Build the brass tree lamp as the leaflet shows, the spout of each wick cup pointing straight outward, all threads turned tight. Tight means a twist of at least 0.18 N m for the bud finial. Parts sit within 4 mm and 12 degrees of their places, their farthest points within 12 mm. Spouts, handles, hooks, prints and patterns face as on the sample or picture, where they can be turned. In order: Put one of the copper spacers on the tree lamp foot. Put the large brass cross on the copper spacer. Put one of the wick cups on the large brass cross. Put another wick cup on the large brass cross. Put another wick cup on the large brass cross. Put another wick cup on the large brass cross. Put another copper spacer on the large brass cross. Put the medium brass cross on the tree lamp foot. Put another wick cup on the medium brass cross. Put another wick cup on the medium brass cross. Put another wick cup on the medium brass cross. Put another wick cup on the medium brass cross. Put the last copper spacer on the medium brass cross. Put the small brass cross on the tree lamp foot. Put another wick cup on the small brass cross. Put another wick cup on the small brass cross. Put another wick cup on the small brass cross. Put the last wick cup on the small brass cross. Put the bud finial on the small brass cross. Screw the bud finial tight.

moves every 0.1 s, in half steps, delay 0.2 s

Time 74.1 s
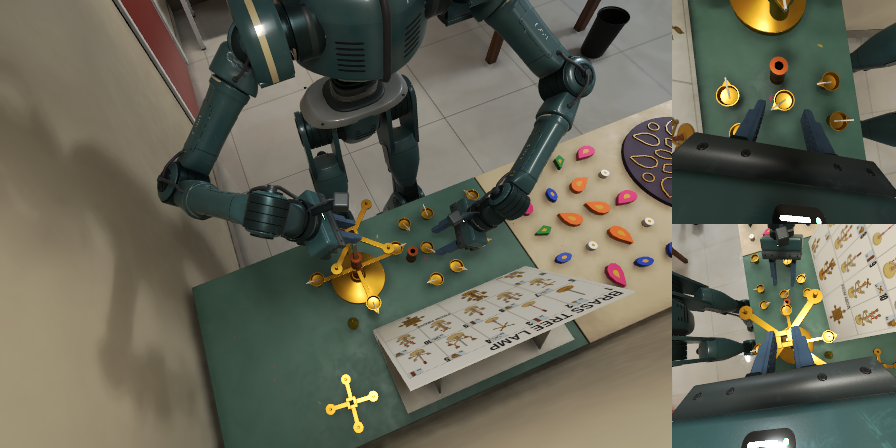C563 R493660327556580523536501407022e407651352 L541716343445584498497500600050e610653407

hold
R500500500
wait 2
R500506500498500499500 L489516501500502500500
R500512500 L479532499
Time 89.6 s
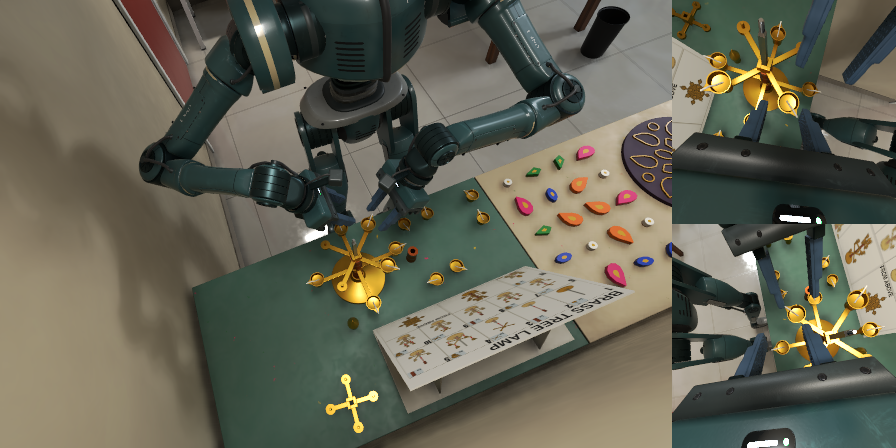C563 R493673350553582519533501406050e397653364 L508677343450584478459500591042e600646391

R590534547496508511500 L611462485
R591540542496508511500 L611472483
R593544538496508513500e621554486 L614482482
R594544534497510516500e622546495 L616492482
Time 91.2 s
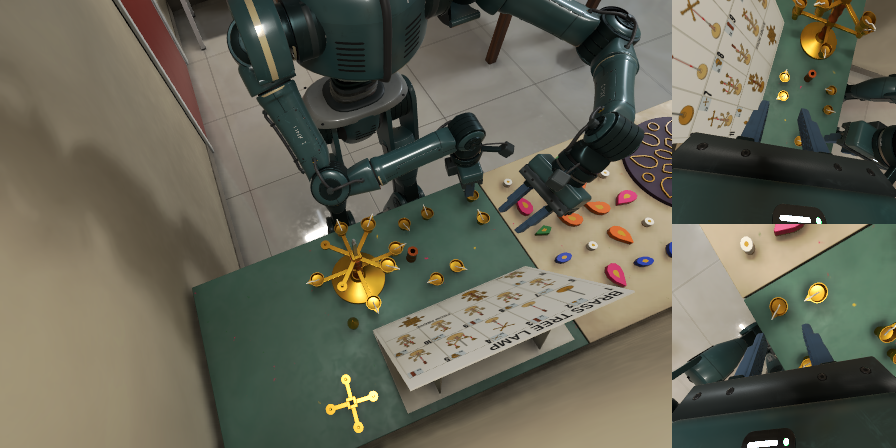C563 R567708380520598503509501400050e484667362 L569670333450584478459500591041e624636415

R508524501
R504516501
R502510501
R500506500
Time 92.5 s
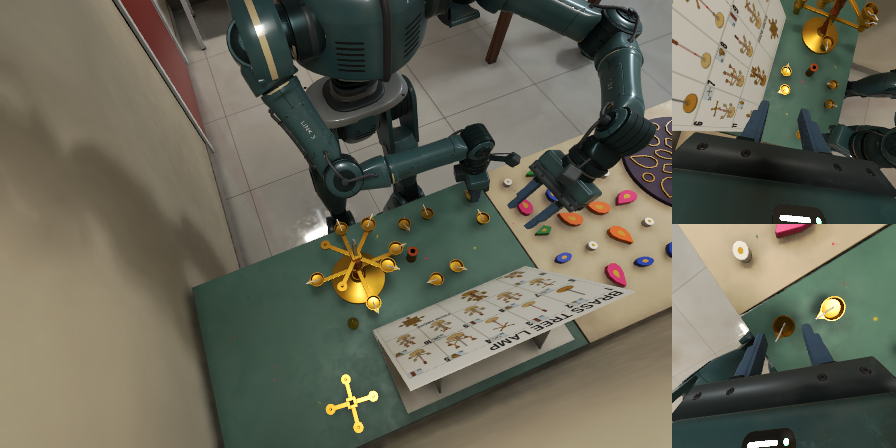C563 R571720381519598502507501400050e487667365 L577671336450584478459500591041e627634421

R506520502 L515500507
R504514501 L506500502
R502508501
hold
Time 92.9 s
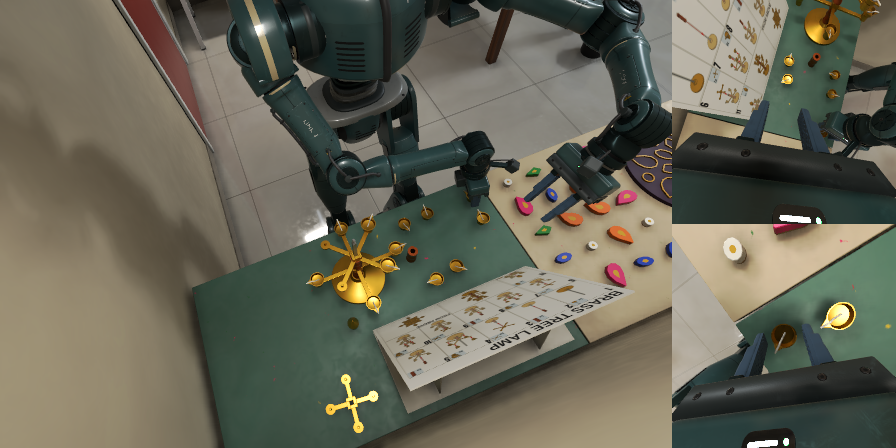C563 R573725381519598502506501400050e488667367 L583670339450584478459500591041e628634424

R500500500
R500500500500500500460
R500500500500500500460
R500500500500500500460
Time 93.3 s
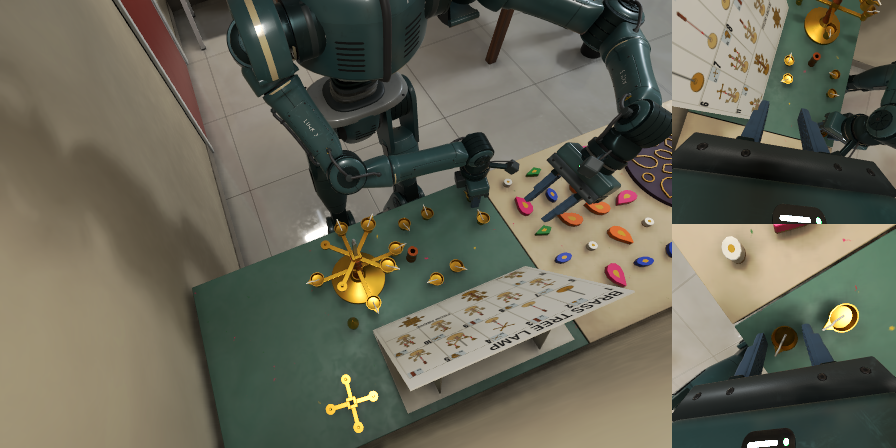C563 R573726381519598502506501400049e488667367 L583670339450584478459500591041e628634424

R500500500500500500460
hold
hold
R497488497
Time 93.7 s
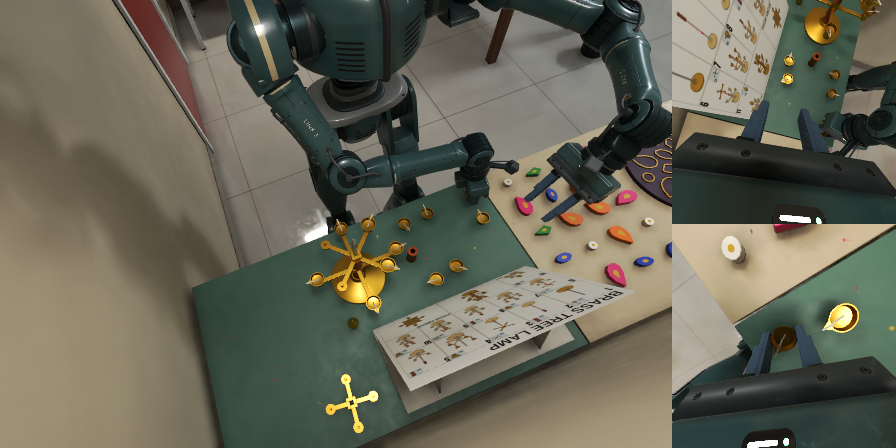C563 R573726381519598502506501400032e488667367 L583670339450584478459500591041e628634424

R494466492500496500500
R482448479500488500500
R461440459500474500500
R447440444502464501500e448484440
R441440438502462501500
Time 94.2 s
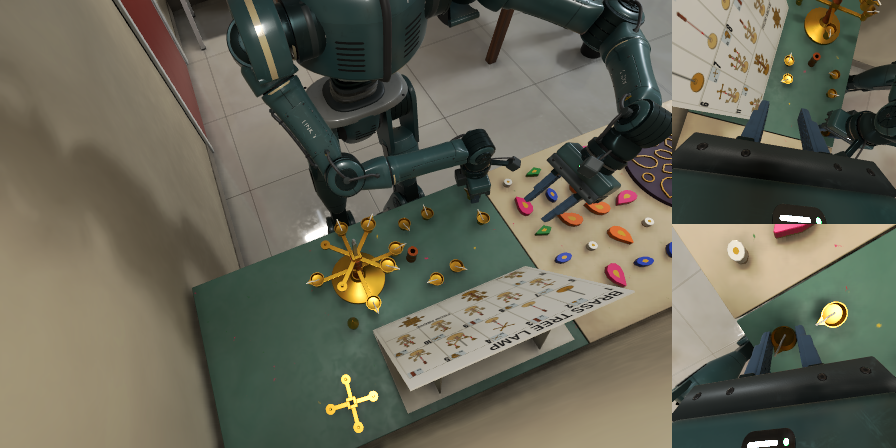C563 R570718379519598503512501401032e484665360 L583670339450584478459500591041e628634424

R441444438500462500500
R441444438500460500500
R441444438499460502500
R441444438499460502500
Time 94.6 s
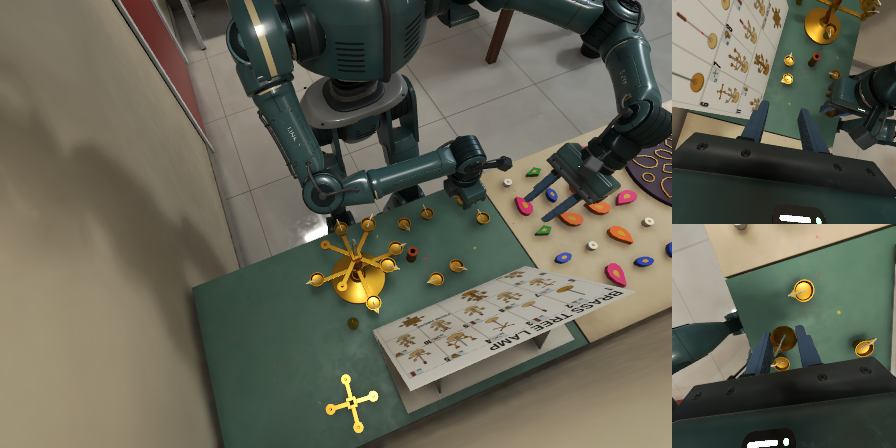C563 R558706366518598509539501408032e473660348 L583670339450584478459500591041e628634424

R441444438500460500500
R441444438502462501500
R441444438502462501500e453466471
R441444438500462500500
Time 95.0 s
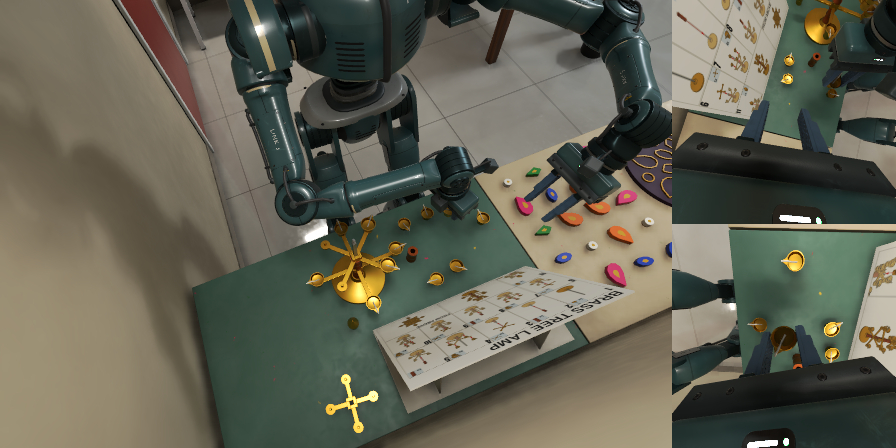C563 R545694353515598513564500423032e462652339 L583670339450584478459500591041e628634424

R441446438500460500500
R439444437499460502500
R439444437499460502500
R440444435500462500500e455442476
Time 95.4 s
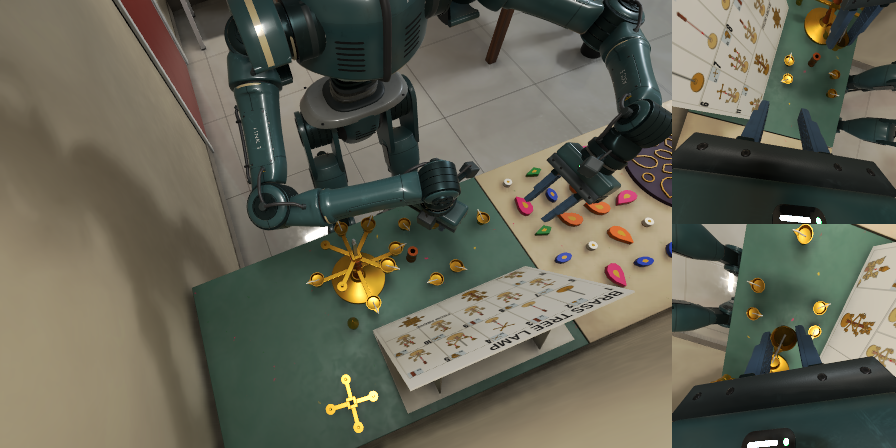C563 R533683340511598517582500443032e453644334 L583670339450584478459500591041e628634424

R439448437500460500500e456438479
R438456441500460500500e455436483 L500500500
R434470446500460500500e455452491
R429484448500462500500
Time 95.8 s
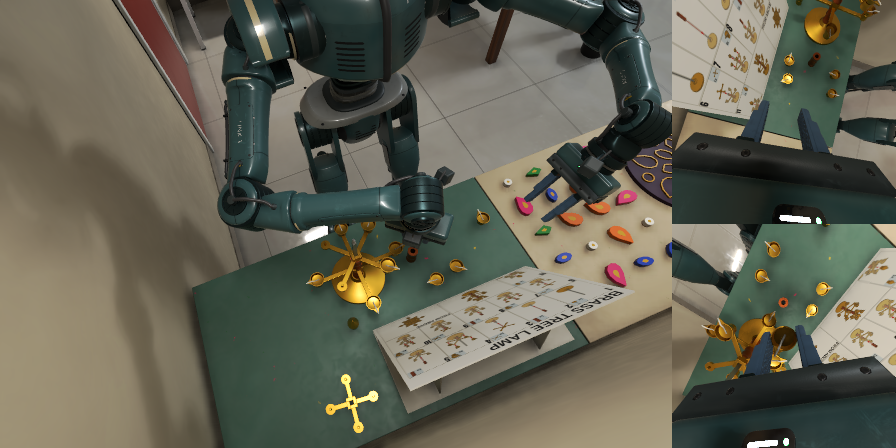C563 R520672327506598519595500469032e443632330 L583670339450584478459500591041e628634424

R423502453499462502500
R419518458499460502500
R416530461500460500500
R417538465500462500500
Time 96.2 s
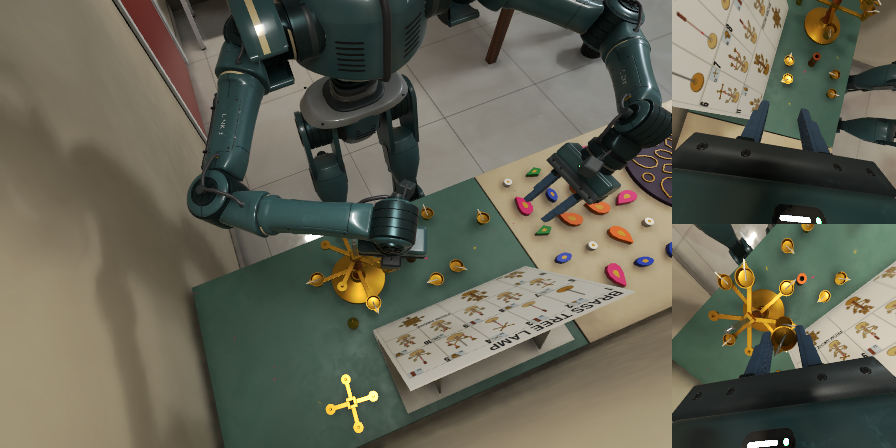C563 R505670317501598520600500496032e433628330 L583670339450584478459500591041e628634424

R425540472500466500500
R442534478499474502500
R460526487500482500500
R475520492500488500500
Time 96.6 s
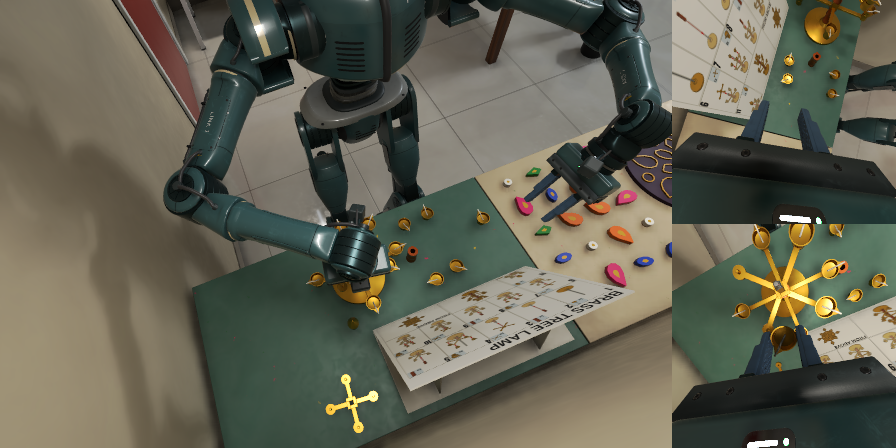C563 R489677310496598520598499521032e424629333 L583670339450584478459500591041e628634424

R486516497
R496510501
R499506502
R499504502
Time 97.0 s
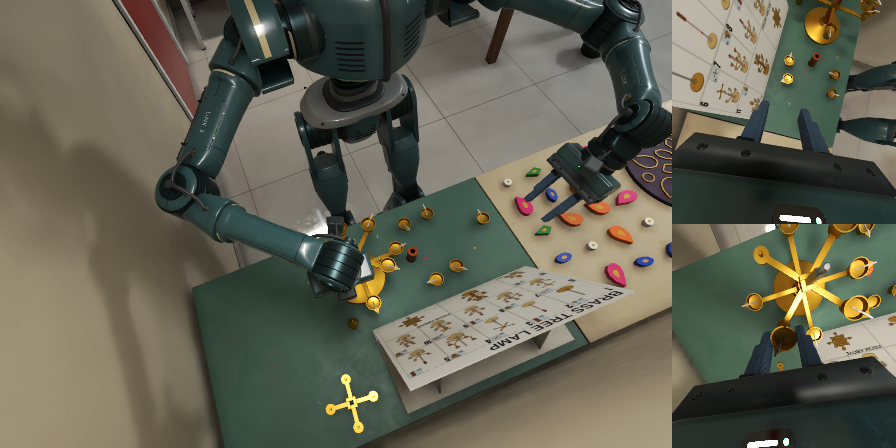C563 R484681309495598520596499528032e421630334 L583670339450584478459500591041e628634424

hold
R500502500
hold
hold
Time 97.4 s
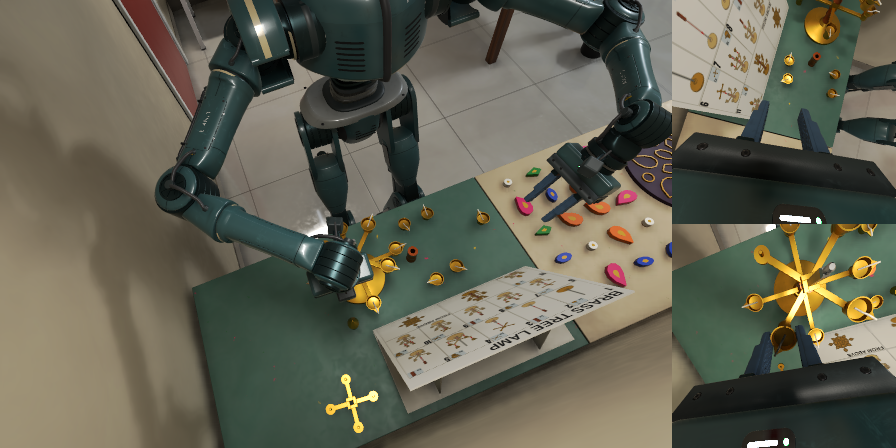C563 R484682309495598520596499528032e421630334 L583670339450584478459500591041e628634424

hold
R501506504500502500500
R500514506
R498518506500502500500
R497518501
R498518499
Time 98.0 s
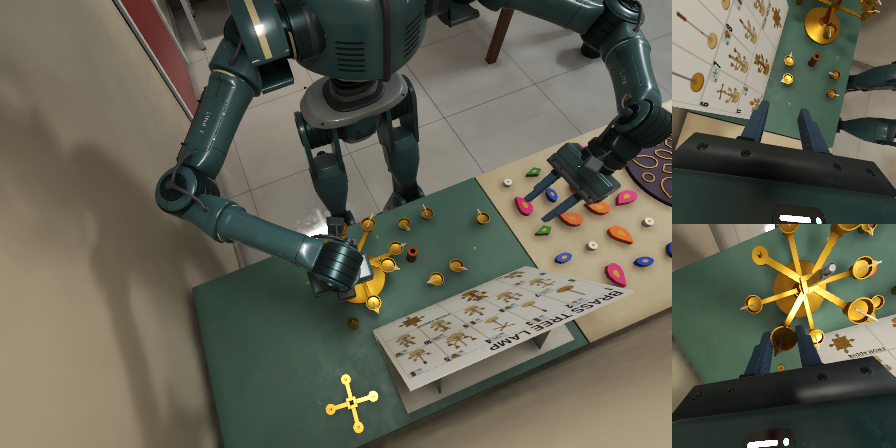C563 R484684310495598520596499527032e421631335 L583670339450584478459500591041e628634424

R500516500
R502512501
hold
R500502500
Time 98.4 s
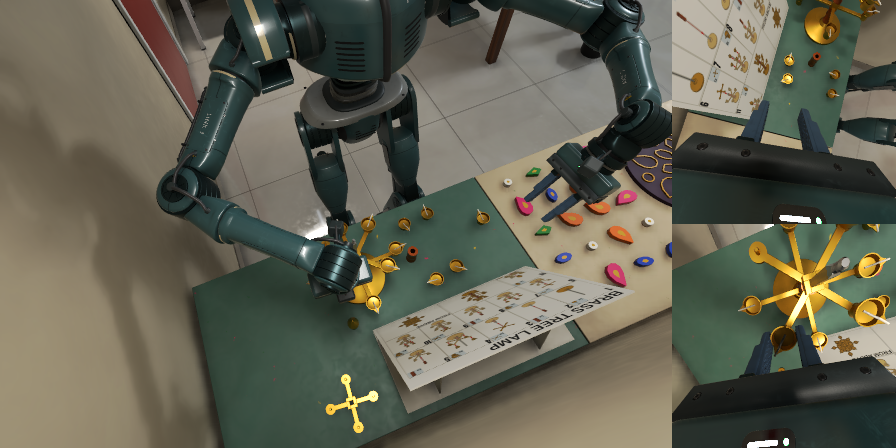C563 R484688310495598520596499527032e421633335 L583670339450584478459500591041e628634424

hold
hold
R500500500500500500512
hold
hold
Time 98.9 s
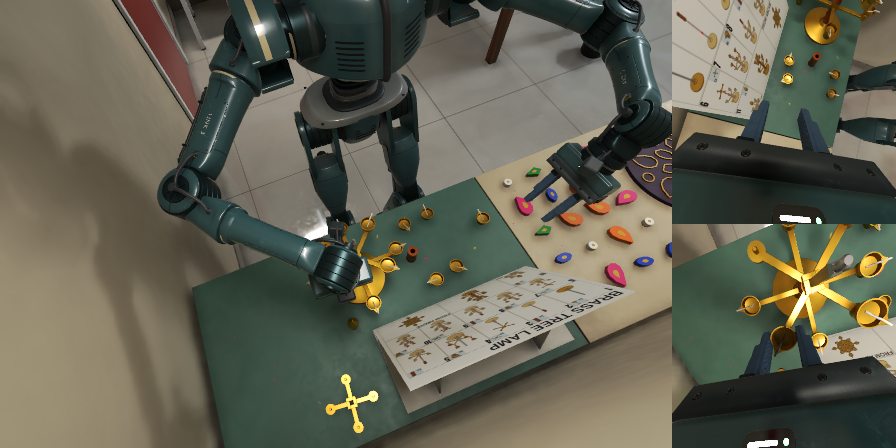C563 R484688310495598520596499527032e421633335 L583670339450584478459500591041e628634424

hold
R503488499
R505466497
R521452505498502499506
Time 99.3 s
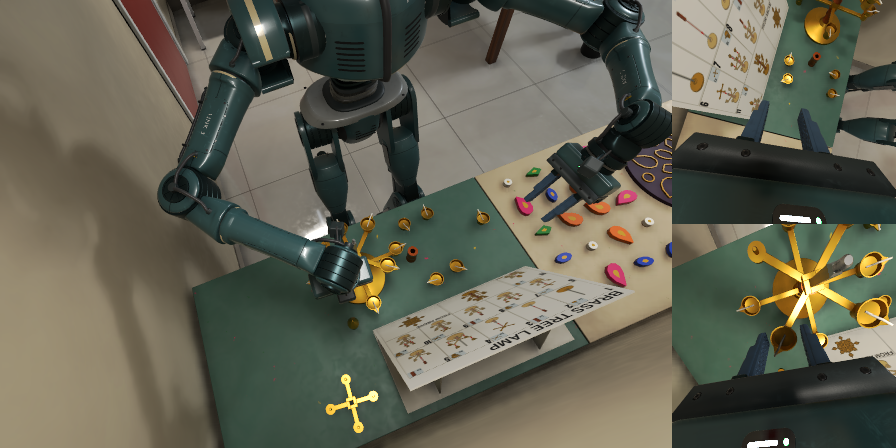C563 R484687310495598520596499527044e421632335 L583670339450584478459500591041e628634424

R549454525
R574466544500504500500
R588478557500504500500
R595492564498508499500
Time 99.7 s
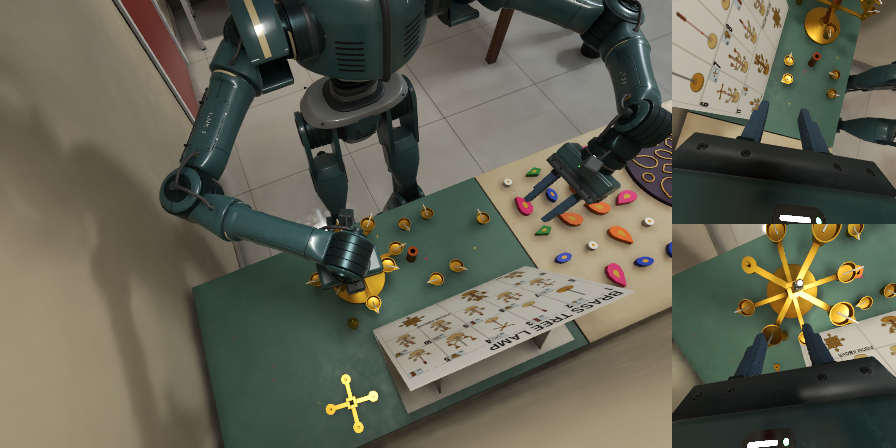C563 R493679314495598519597500525050e426630333 L583670339450584478459500591041e628634424

R594502570498510499500
R589514573496514499500
R584524577494520498500
R574538580492526499500
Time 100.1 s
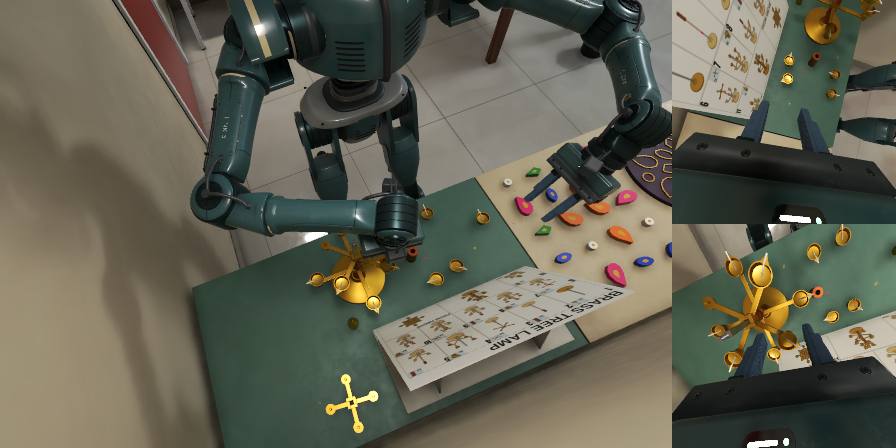C563 R512678328497598518598500518050e440633330 L583670339450584478459500591041e628634424

R568548580492530499500
R560556579492534499500
R553562579490538499500
R547566579489538501500
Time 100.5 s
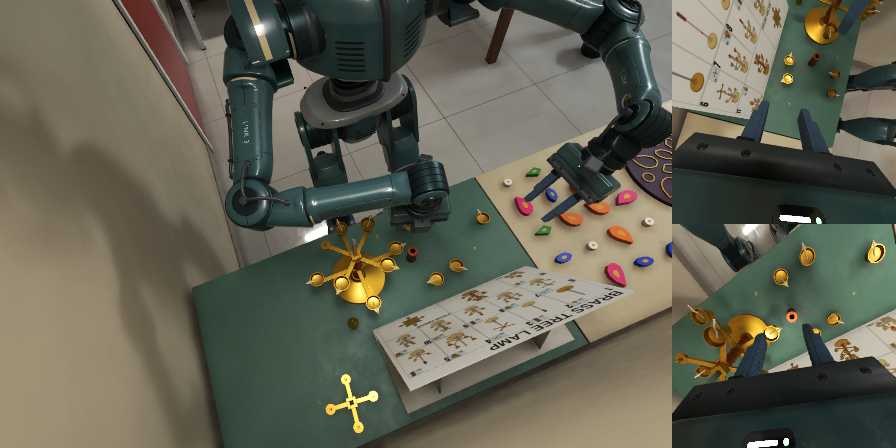C563 R527688345499599512600501498050e452640332 L583670339450584478459500591041e628634424

R543570578489538501500
R541568573491538501500
R535566565491534501500
R526558547493524502500
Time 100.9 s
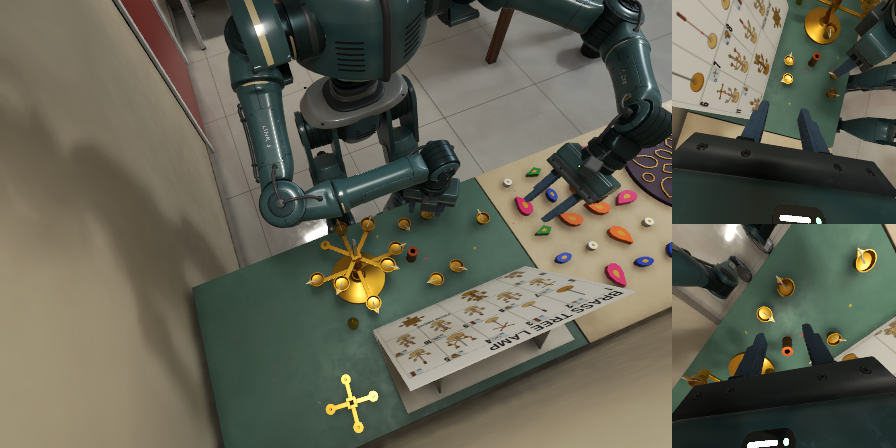C563 R536702361500600505596501471050e463649338 L583670339450584478459500591041e628634424

R514546528496514501500
R507534511
R501524503500502500500
R500514500
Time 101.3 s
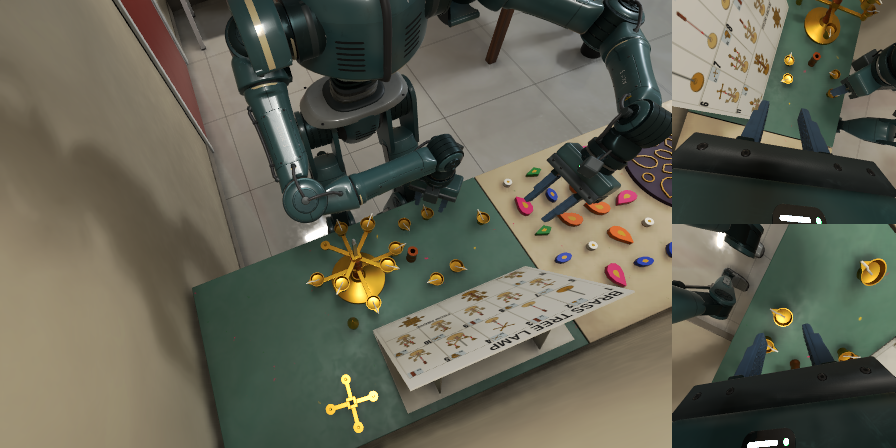C563 R540712368500600501591501459050e469655343 L583670339450584478459500591041e628634424

R500508500
R500504500
hold
hold
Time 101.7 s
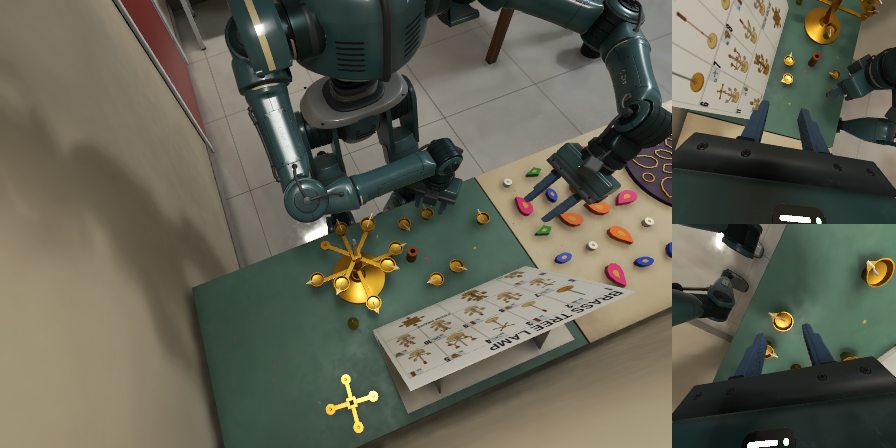C563 R540714368500600501591501459050e469656343 L583670339450584478459500591041e628634424

R499514502500502500500
R499528502
R499538502500502500500
R501536503
R501534504500502500500
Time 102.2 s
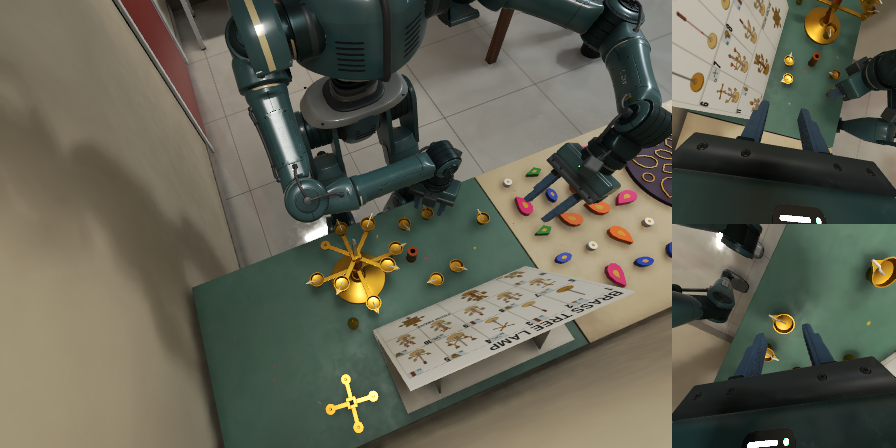C563 R540718368500600501591501458050e469657345 L583670339450584478459500591041e628634424

R501528503
R502522501
R501516503
hold
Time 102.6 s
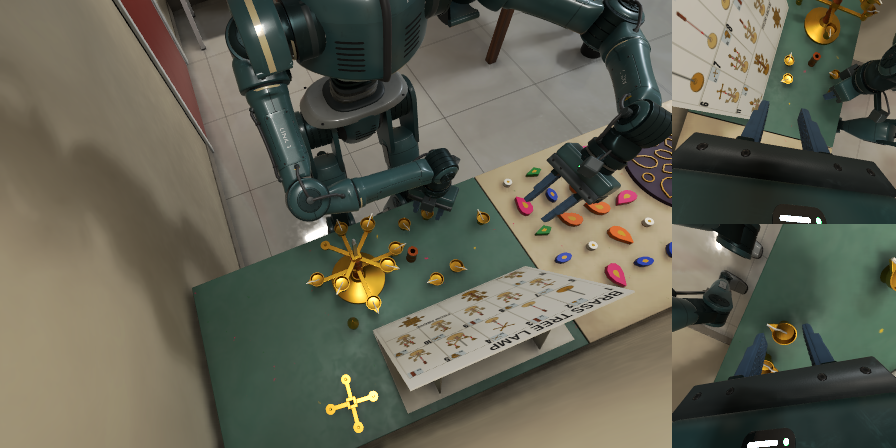C563 R540724369500600501590501457050e469659346 L583670339450584478459500591041e628634424

R500502500
hold
R500500500500500500460
R500500500500500500460
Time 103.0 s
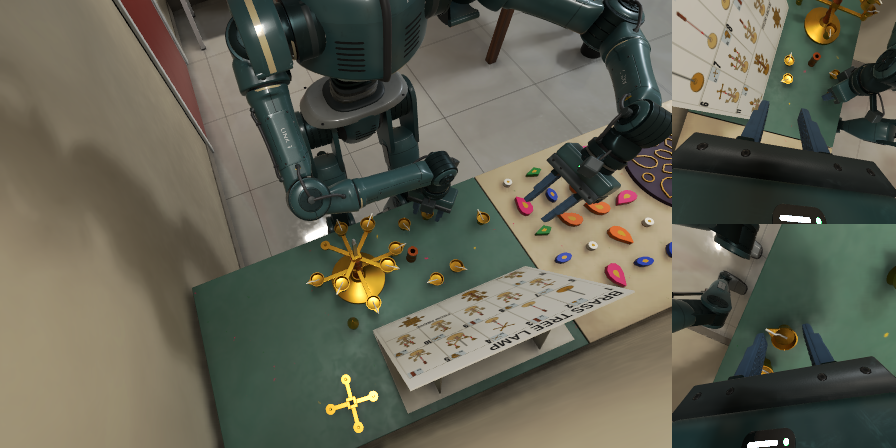C563 R540726369500600501590501457050e469660347 L583670339450584478459500591041e628634424

R500500500500500500460
R500500500500500500462
Re497506503
hold
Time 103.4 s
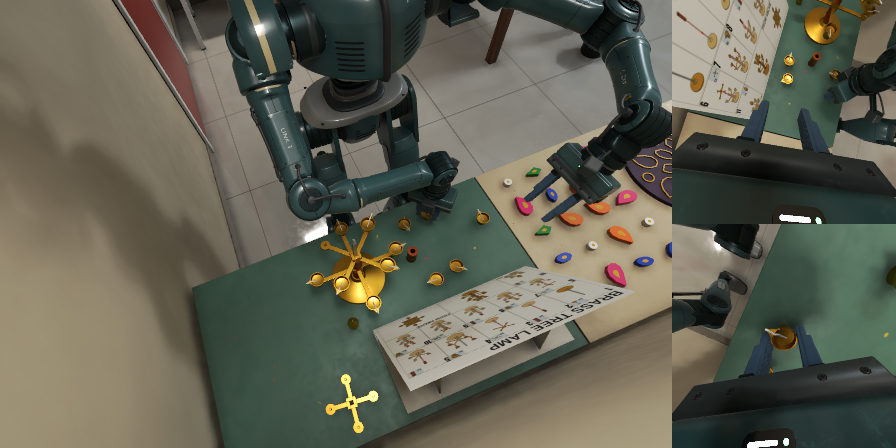C563 R540726369500600501590501457032e469660347 L583670339450584478459500591041e628634424

R496488501500498500500
R490466499500496500500
R471446499500490500500
R441434499500482500500
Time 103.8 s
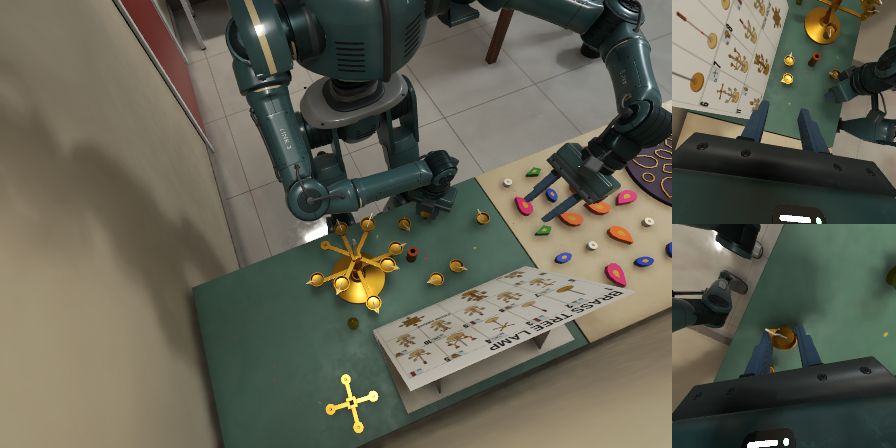C563 R539723369500600501591501458032e468659346 L583670339450584478459500591041e628634424

R418430500500474500500
R410430499502472501500
R407432500501470503500
R407434500499470502500
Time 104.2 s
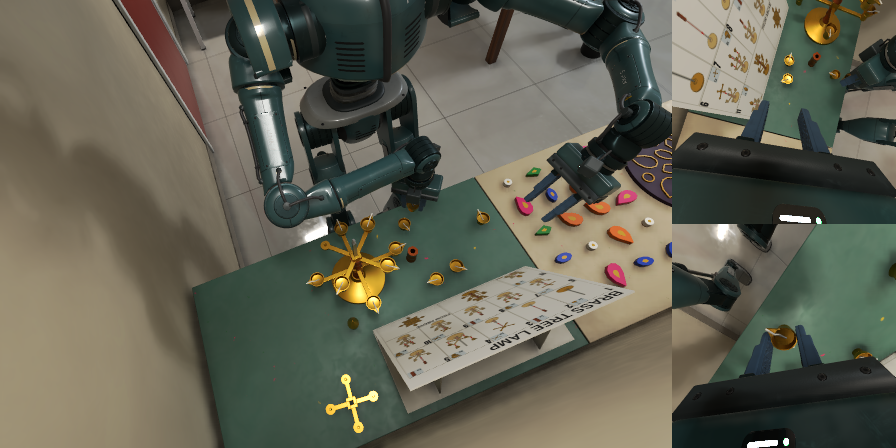C563 R525709369501600501596500473032e455653339 L583670339450584478459500591041e628634424

R405434493499468502500
R407436481502468501500
R411442463502468501500
R414448448501466503500
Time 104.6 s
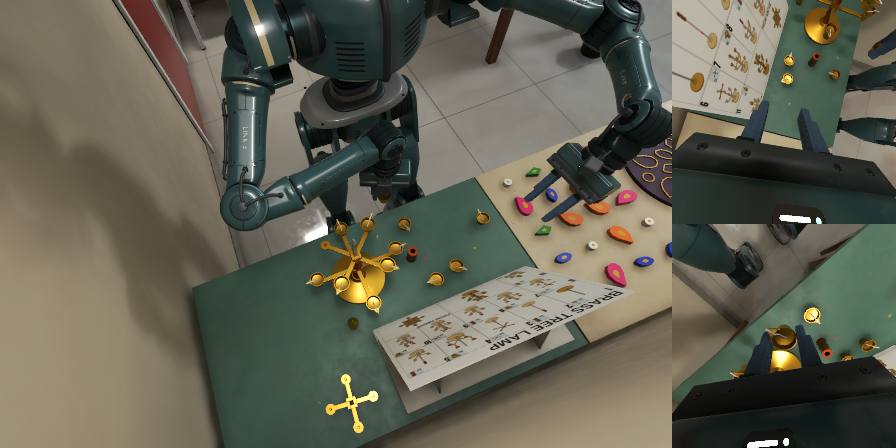C563 R505695367500600501600500496032e437643334 L583670339450584478459500591041e628634424

R420456431499466502500
R428462421499468502500
R434468414500470500500
R439472412500470500500
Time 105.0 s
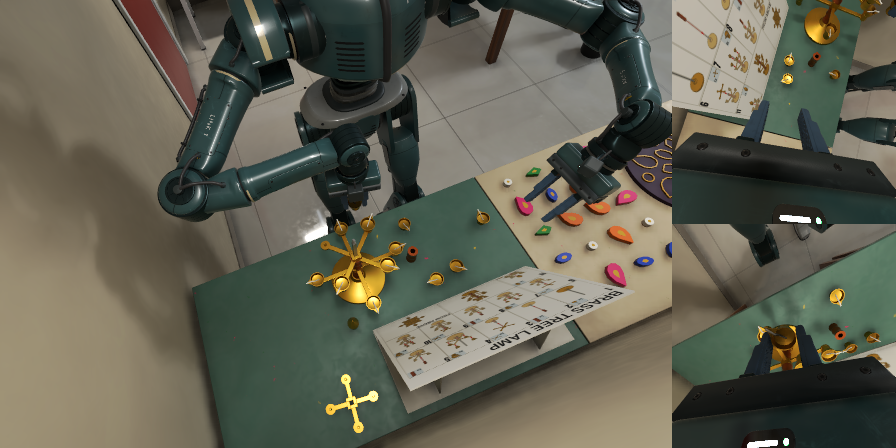C563 R489686354500600501598500519032e415630337 L583670339450584478459500591041e628634424

R449478419500474500500
R459484435499480502500
R471492456499486502500
R480498472500490500500
